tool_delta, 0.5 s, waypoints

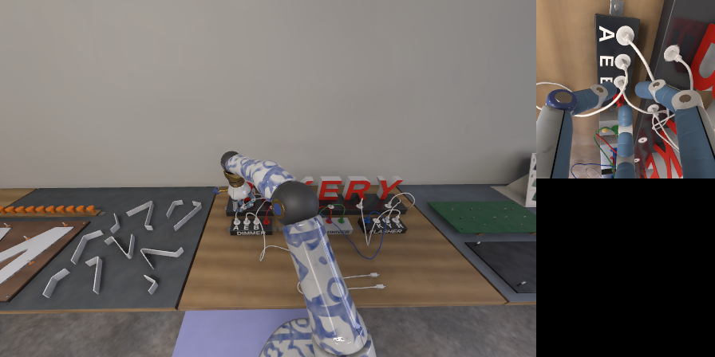R -110 557 578, 6 99 16, 39 -17 90, 25, tips 0 -20 147, 18 11 147, -18 10 147. Base. Camera 716, 0 58 82, 100 0 0

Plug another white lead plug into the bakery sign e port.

R500500489500500500499t500499500i499500500m500500500 B500500500
